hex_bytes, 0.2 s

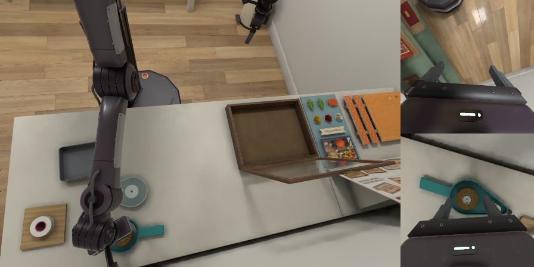R -126 731 -111, 11 97 -20, -87 0 -50, 74. L 379 729 786, 0 100 0, 31 0 95, 110. Base. Camera 777, 16 94 31, 98 -17 0

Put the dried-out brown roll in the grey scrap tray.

7DA7F68B480080080054D800800800800800800000800800800
